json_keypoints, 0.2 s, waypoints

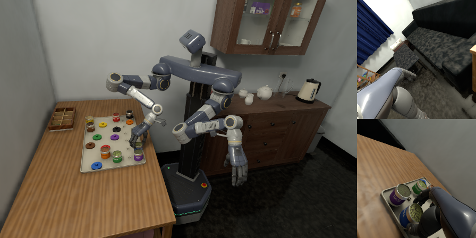R 416 -129 56, 17 -5 -98, 94 -28 18, 46, tips 15 15 125, 24 76 126, 6 76 126, -10 41 66, -21 39 59. L 421 416 145, 0 -1 -100, -77 -64 0, 96, tips 15 12 123, 21 -106 124, 4 -106 125, -13 -107 122, -28 -104 102. Base. Camera 1164 498 817, -77 -39 -50, -50 86 9
{"right": {"points": [395.7, -122.9, 174.3, 384.5, -120.1, 50.3, 447.0, -138.6, 62.0], "thumb": [15.0, 14.9, 124.7], "index": [24.0, 76.1, 125.8], "middle": [6.2, 76.0, 125.9], "ring": [-10.1, 40.7, 66.0], "little": [-21.3, 39.4, 59.3]}, "left": {"points": [421.3, 416.5, 265.3, 376.7, 378.5, 145.6, 465.5, 453.0, 145.0], "thumb": [15.0, 12.0, 123.1], "index": [21.1, -105.7, 124.2], "middle": [4.0, -106.2, 125.3], "ring": [-12.5, -106.9, 121.5], "little": [-28.1, -104.4, 102.2]}, "base": [0.0, 0.0, 0.000]}

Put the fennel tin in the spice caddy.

{"right": {"points": [395.6, -122.8, 174.2, 391.7, -122.3, 51.6, 439.4, -136.4, 60.5], "thumb": [16.0, 24.9, 122.7], "index": [23.0, 72.1, 124.8], "middle": [6.2, 71.0, 123.9], "ring": [-10.1, 40.7, 64.0], "little": [-21.3, 39.4, 58.3]}, "left": {"points": [421.3, 416.8, 265.1, 376.7, 378.8, 145.4, 465.6, 453.3, 144.8]}}
